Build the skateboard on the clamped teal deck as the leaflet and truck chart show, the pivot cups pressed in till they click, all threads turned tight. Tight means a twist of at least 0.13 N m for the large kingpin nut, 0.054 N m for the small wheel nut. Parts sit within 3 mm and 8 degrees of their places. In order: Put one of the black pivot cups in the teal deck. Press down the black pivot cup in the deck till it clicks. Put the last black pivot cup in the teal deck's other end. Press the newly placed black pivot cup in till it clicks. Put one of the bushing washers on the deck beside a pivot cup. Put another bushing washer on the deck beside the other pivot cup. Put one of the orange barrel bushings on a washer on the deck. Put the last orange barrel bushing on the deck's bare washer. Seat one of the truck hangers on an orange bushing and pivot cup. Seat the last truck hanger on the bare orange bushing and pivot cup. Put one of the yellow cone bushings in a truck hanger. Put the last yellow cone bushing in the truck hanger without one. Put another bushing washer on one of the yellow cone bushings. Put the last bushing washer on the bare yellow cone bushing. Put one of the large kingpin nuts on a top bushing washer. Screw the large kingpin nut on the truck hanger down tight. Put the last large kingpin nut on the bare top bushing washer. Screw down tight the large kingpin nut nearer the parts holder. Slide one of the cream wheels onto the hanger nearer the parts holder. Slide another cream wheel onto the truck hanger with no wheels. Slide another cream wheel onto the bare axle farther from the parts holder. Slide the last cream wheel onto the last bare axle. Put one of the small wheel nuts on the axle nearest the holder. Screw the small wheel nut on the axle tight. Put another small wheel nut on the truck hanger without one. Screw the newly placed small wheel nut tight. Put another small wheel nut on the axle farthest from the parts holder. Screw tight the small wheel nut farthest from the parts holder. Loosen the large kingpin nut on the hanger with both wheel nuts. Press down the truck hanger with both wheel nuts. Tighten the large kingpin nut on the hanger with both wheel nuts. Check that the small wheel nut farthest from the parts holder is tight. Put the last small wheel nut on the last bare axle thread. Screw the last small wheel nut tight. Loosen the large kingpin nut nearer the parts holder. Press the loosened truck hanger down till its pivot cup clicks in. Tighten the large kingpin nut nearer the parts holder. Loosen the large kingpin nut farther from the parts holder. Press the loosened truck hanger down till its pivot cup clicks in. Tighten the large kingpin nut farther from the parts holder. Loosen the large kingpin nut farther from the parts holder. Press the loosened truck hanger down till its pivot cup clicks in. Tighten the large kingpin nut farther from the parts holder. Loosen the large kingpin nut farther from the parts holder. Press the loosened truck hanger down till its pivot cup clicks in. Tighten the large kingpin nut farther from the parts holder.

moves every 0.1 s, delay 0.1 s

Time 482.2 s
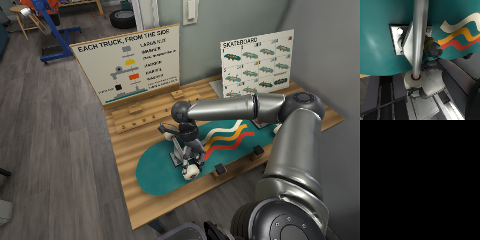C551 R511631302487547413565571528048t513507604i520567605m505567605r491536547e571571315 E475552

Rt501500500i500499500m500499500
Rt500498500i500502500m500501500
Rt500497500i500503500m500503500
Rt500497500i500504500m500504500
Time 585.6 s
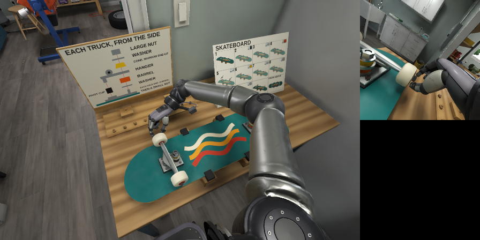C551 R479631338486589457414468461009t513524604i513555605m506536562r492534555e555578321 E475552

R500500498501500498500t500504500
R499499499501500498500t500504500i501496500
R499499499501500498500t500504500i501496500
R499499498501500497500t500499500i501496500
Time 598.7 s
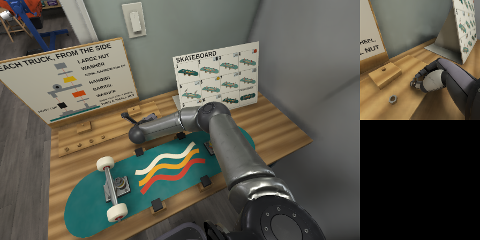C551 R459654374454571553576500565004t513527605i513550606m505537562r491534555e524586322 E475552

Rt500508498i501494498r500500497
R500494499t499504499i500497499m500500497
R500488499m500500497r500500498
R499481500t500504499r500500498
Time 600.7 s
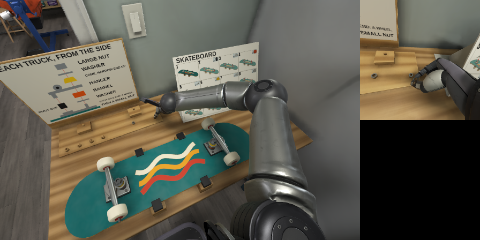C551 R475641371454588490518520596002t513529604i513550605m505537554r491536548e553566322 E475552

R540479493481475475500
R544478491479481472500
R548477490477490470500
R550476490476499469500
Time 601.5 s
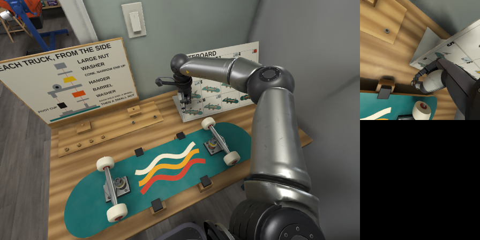C551 R507627366509579439518559579002t513529604i513549605m505538553r491536547e550558321 E475552

R538486493478531485500
R534489494480531488500
R527496495484527492500
R519507496488521495500
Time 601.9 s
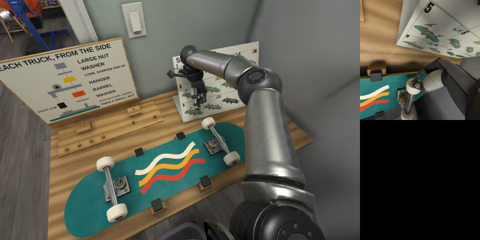C551 R520622364498560420552569550002t513529604i513549605m505538553r491536547e545561322 E475552

R512523496492514497500t501508498i501491497
R507535497495508498500t501505499i501494498
R503530498t501504499i500495498m500499501r500499501
R501518499i501495499m500499502r500499502
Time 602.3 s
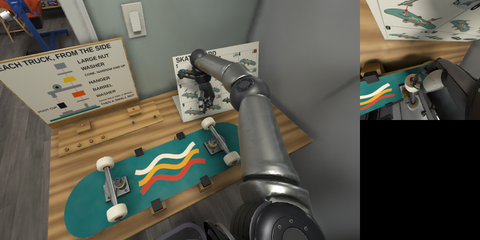C551 R525627363484551415564571530003t513528604i513549605m505538553r491536547e542568324 E475552

hold
Rm500500502
hold
hold
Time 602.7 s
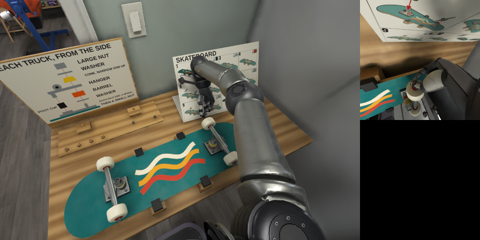C551 R525632363483550415564571529003t514528604i513550606m505537555r491535549e541571324 E475552

R502498493500501500500
R504498489500502500500
R505498489
hold
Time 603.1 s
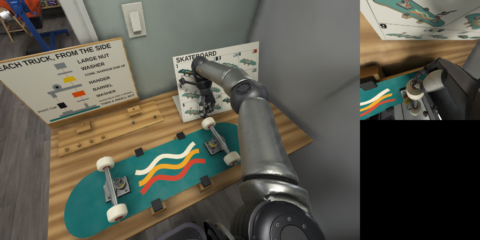C551 R526632361482550415565571528003t514528604i513550606m505537556r491535549e543570323 E475552

hold
R499499498
hold
hold
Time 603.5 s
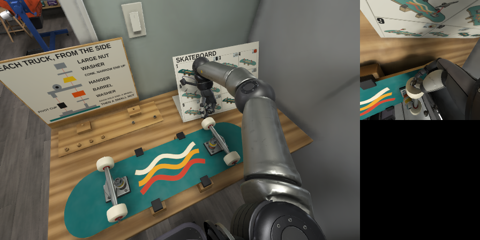C551 R527631360482550415565571528003t514528604i513550606m505537556r491535549e546569323 E475552

hold
R500499498t501506499i501494498r500500501
R501499497i501493498
R502499495
R502499493t500506498m500500499r500500499
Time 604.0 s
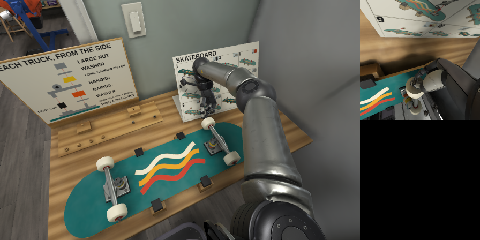C551 R527632360482550415565571528003t514528605i514550606m505537556r491535550e547569323 E475552

hold
R501499496
hold
hold
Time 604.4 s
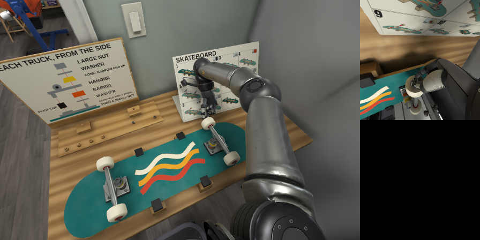C551 R527631358482550415565571528003t514528604i514549605m505537555r491535549e549568322 E475552

hold
hold
R499498498506501486500t501508498
R497497498512500473500i501493497
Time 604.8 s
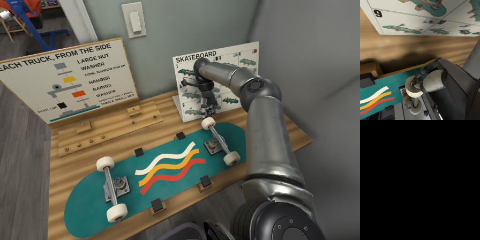C551 R528632358482550415565571528003t514527604i514549605m505537555r491535549e549568322 E475552

R496496497517500462500t501510497i501492497m500500499r500501499
R496496497517500461500t501508498i501494498
R497497497513500471500t500507498i500496498
Rt501508498i501494498
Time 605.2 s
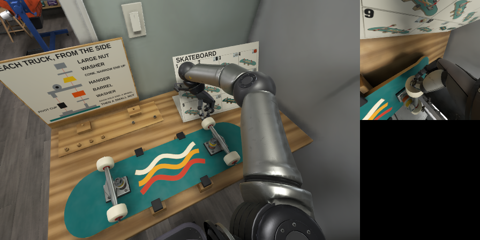C551 R527631358505567426586534537003t514528604i514549605m505537554r491536548e544563323 E475552

Rt500505499i500495499m500500501r500499501
Rt501505499
Rm500500502r500499502
Rt501507498i501495498m500500501r500500501
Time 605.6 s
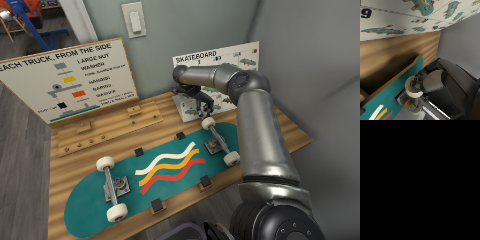C551 R527631358511569429589525538004t514527605i513549605m506537555r491535549e541562323 E475552

Rt500504499i500497499
R500499498498499501500t499500500i500501500m500500499r500500499
R500499498497499504500t500498500i500502500
R501500498495500509500t500497500i500503500
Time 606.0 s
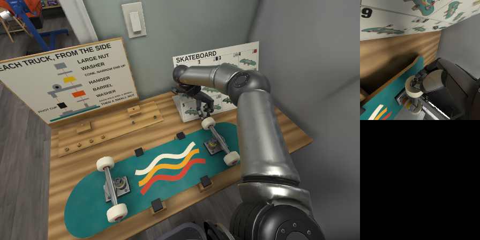C551 R527631358511568428588526539005t514527605i513550605m506537555r491535549e541562323 E475552

R502500499496503515500t500496500i499504500
R503500499499508521500t500494500i499507500m500500502r500500502
R504500499500512529500t499496500r500499504
R505500498498514537500m500498504r500499505
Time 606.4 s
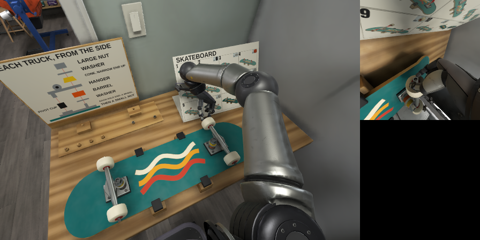C551 R528632358496566425584543533012t514522605i513555605m506537555r491535549e545563323 E475552

R505501498496514544500m500498504r500499504
R505502499495514547500r500500503
R505502499494514548500m500500502r500500502
R505503499494514548500m500500502
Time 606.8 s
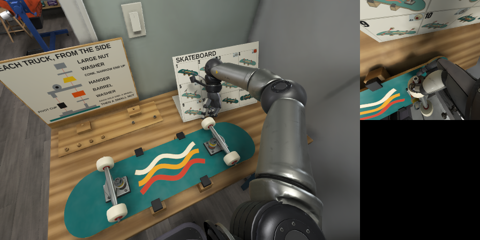C551 R528632358454550426557580518014t513520605i512558605m506535560r491534554e560566319 E475552

R504502499495512540500
R503501500498508525500m500501501
Rm500501501
hold
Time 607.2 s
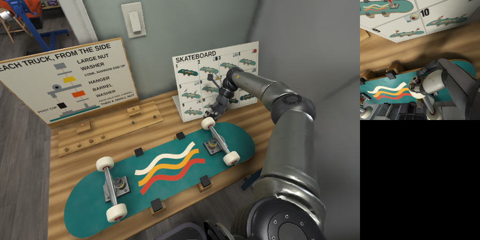C551 R528632358431522431522597509014t513520605i512558605m506535561r491534555e568574315 E475552

hold
R499500498500500500500
hold
hold
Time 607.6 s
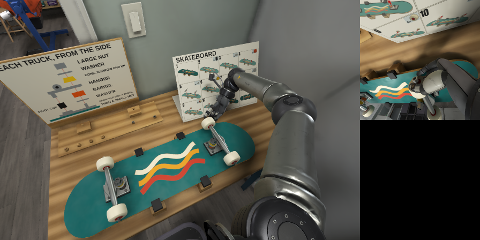C551 R528632358430521432520597509014t513520605i512558605m506536562r491534555e569574315 E475552

Rt500505500i500495500
R498499499500500499500t500506500
R498499499501500498500t500506500i501494500
Rt500505500i501494500
R499499499501500498500t500505500i501494500
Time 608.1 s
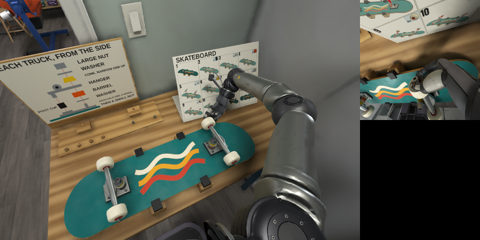C551 R528632358430521432521597509007t513525605i513554606m506536562r491534555e569574315 E475552

R500499499501500498500t500505500i501494500
R500499499501500498500t500502499i500497499
R499499499502500496500t500506498i500494498
R499497498505500487500t500511496i501491496m500500498r500500498
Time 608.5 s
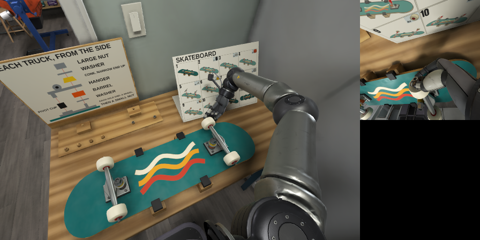C551 R528632358431524432523597510003t513527605i513550606m506536562r491534555e569573315 E475552

R498495498510500477500t501513496i502489496m500500497
R498494498514500467500r500500498
R497494498517500461500m500500497r500500498
R496494497518500459500m500500497r500500498
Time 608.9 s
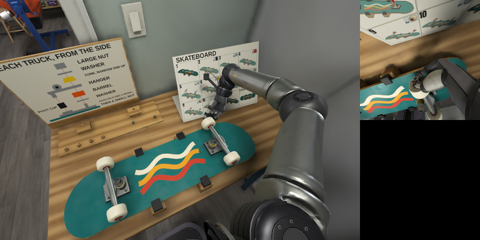C551 R528632358438544435543588518002t513528605i513549605m506536559r491534553e571568314 E475552

R495494497519500458500r500500498
R494494497519500458500
R494495497519500457500m500500497r500500498
R493496497518500457500
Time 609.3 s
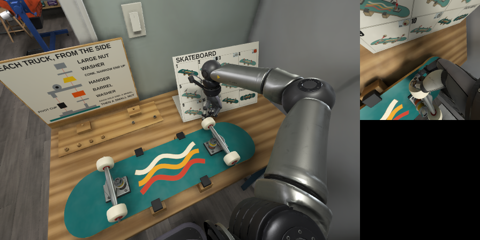C551 R528631358468579448578553533002t513528605i513549605m506536557r491534551e568560315 E475552

R493497496518500457500
R493498496518499457500m500501498r500501498
R493499496518499458500e436495513
R493500496518499458500e425497509
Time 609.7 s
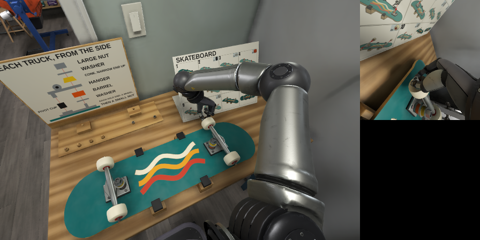C551 R527631357512594467592503540002t513528605i513549605m506537554r491534549e553554319 E475552

R493501496518500458500e415501503
R494502496519500457500r500501499e410512497
R494502496518500459500e415523491
R495501497513499471500e441522491
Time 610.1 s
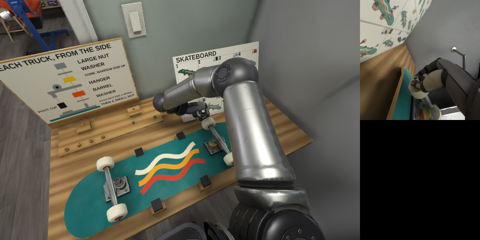C551 R527631357556582486580452535002t513529604i513549605m506537553r491535548e526554321 E475552

Re469514494
hold
R499499499501500499500
hold
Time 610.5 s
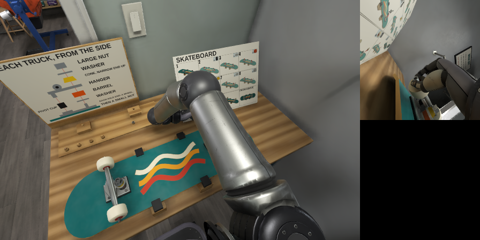C551 R526631357575566495565430529002t513529604i513550606m506537553r491536547e512560319 E475552

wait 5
R499498499
hold
hold
R499498499499500501500t501505498i501494498
R499498499499500503500t500501500i500501500e497494498
R500497499497500507500t500499500i500502500e499485496
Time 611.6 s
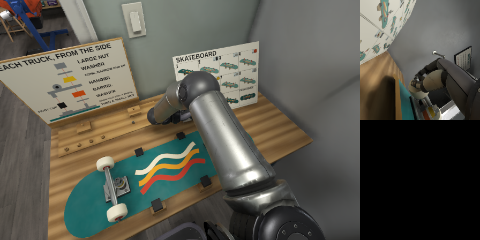C551 R526631357575566495565430529002t513529604i513550606m506537553r491536547e511560319 E475552

R501497499494500514500t500498500i500503500
R504496501487501530500t500496500i499503500
R507496502480501547500t500493500i499507500m500500502r500499502
R509496502475501560500t500494500m500498503r500499504
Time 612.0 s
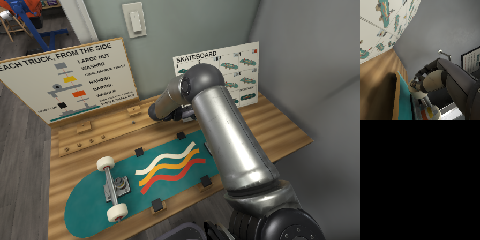C551 R527631357564576490574442533006t512526605i513553606m506537553r491536547e515553318 E475552

R508497502473500566500m500499506r500499504
R507498503473500567500i500501500r500499505
R507500503473500567500m499500505r500499504
R507503504473500567500m499500504r500499504
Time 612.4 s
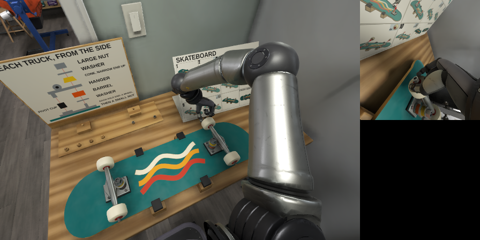C551 R527631357501592461591515539014t512521605i512558606m506536558r491535551e547544317 E475552

R507506503472500567500m499501503
R507507503472501567500m500500502
R506508502474501563500m500501501
R504506501482501546500
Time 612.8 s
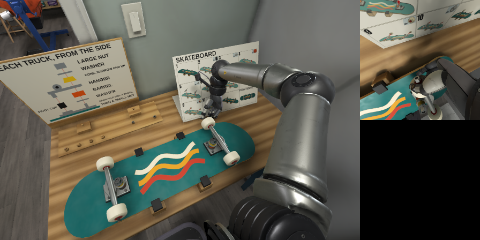C551 R527631358443552436552583521015t512520605i513558606m505536562r491534555e567560315 E475552

R502503500491501526500
hold
hold
hold
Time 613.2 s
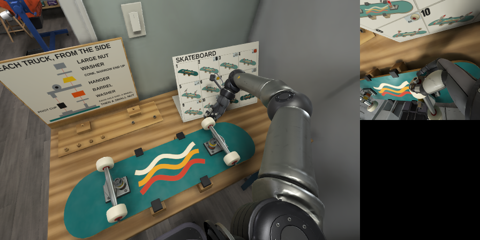C551 R528632358428514432514599506015t512520605i513558606m505537562r491534555e566572317 E475552

hold
hold
Rt500505500i500494500
R499500498501500499500i500493500
R499500499501500498500t500505500i500493500
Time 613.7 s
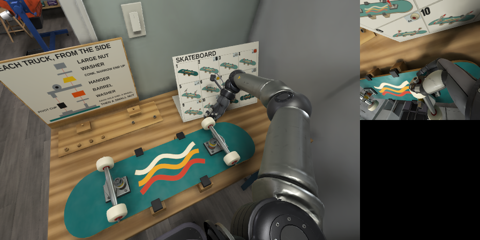C551 R528632358428514432514599506014t512521605i513558606m505537562r491534555e566572317 E475552

Rt500505500i501493500e504502498
R500499499501500498500t500505500i501493500
R500499499501500498500t500505500i501493500
R499498499501500498500t500502499i500495498
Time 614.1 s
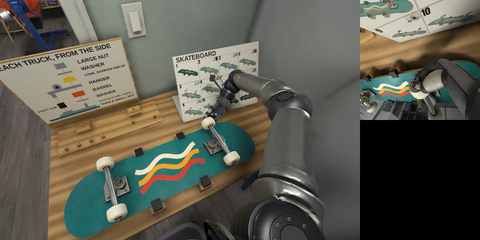C551 R528632358429516432516599507004t512527605i513550606m505537562r491534555e566572317 E475552

R499498498502500496500t501507498i502491497m500500499r500500499
R498496498505500487500t501511496i502488495m500500497r500500497
R498495498510500476500t501512496i502487495
R497493498515499465500t501513496i502486495m500500497e508470493
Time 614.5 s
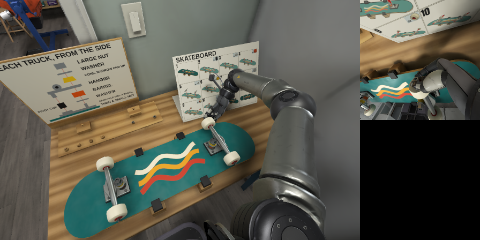C551 R528632358430521432521597509003t513527605i514548606m505537561r491534554e567570316 E475552

R497493498518499460500m500500497r500500498e502465494
R496492497519500457500r500500498e492464498
R495493497519500456500m500500497r500500498
R494494496519500456500
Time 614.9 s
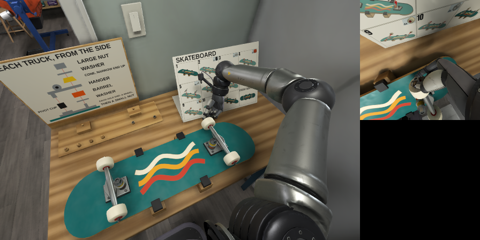C551 R527632358447559439558577525002t512528604i513548606m505537558r491534552e568560314 E475552

R494495496519500456500t501511497m500500498r500500498
R493495496519500456500t502511497m500500498
R493496496519500455500
R493497496519499455500m500500498r500501498
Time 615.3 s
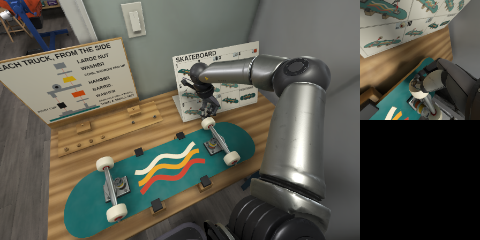C551 R527631357485588456587533537002t512528604i513549606m505537555r491534549e557549316 E475552

R492499495519499455500
R492500495519499455500
R493501496519500455500
R493502496519500455500m500501499r500501499e419531498
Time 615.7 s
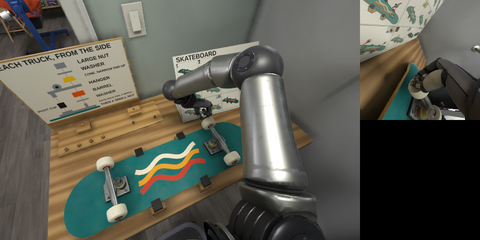C551 R527631357532592476589478539002t513528605i513548606m505537553r491535548e535547319 E475552

R493503496518500458500e420536491
R494502496513499470500e441529490
Re469517493
hold
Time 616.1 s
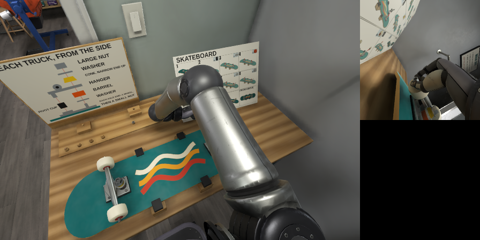C551 R527631357572570493568433530003t513528605i513548606m505538553r491536547e510557318 E475552

hold
hold
R499499498500500501500t501509497i502489496
R499499498499500503500t500503499i500496499e498495498
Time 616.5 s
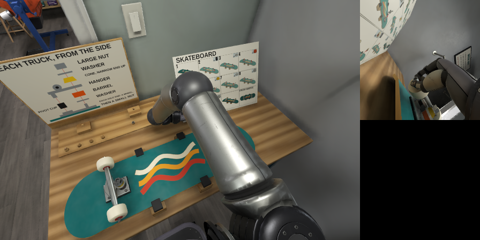C551 R526631357575566495565429529003t513528605i513549606m505538553r491536547e507559317 E475552

R499498499497500507500t500499500i500501500e498488496
R500497499494501514500t500497500i500502500
R504496500487501530500t500496500i500502499
R507496501479501548500t500495500i499503499
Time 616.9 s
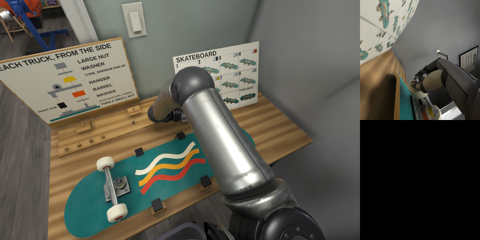C551 R526631357568573492571437531006t513527605i513552607m505538553r491536547e508556316 E475552

R509496502475500560500t500493500i499509499m500498503r500499504
R509497503473500566500t500496500i499508499m500497505
R507499503473500567500i500505500m500499504r500499504
R506501504472500567500m500500503r500499505
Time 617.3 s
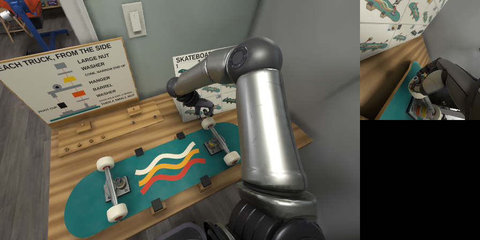C551 R527631357510593465592505539014t513521605i512559605m505536556r491535550e534542317 E475552

R506503503472500567500i500499500m500501505
R507505503472501567500r500499504
R508507502473501566500m500500504r500500502
R507507502474501563500
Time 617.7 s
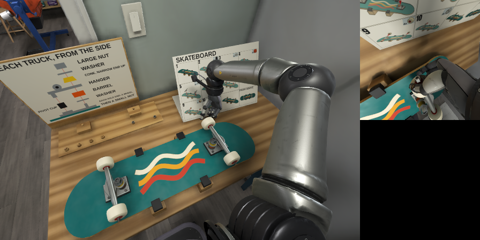C551 R527632357448559438559577524015t513520605i513559605m505536561r492533555e563553315 E475552

R505505501482501546500
R502503500490501527500
hold
hold
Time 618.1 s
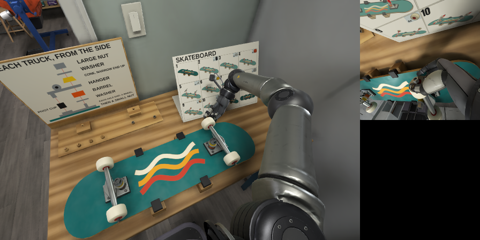C551 R528632358429515431515599506015t513521605i513559605m505536562r492534555e565570317 E475552

R499499499500500500500
hold
Rt500505500i500495500
R499500499500500499500
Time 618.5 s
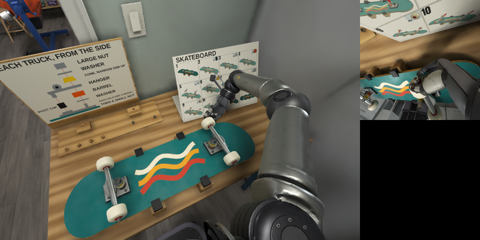C551 R528632358429514431514599506014t513521605i513559605m505536562r492534555e565572317 E475552

R500499499501500498500t500505500i500495500
Rt500505500i501495500
R500499499501500498500t500504500i501495500e505502498
R499499498501500498500t500504500i501495500e505503499
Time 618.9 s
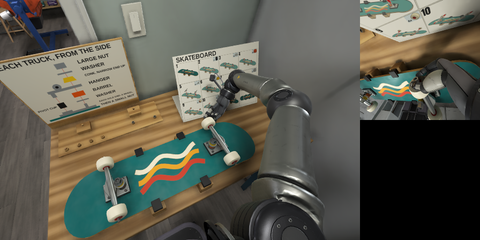C551 R528632358429515432515599506006t513526605i513553606m505536562r492534555e565571317 E475552

R499499498501500498500t500499500i500495500e505502498
R499499499501500498500t500502499i500498499e504501498
R499498499503500493500t500507498i500495498r500500499e505495497
R499496498507500483500t501512496i502491496m500500498r500500497
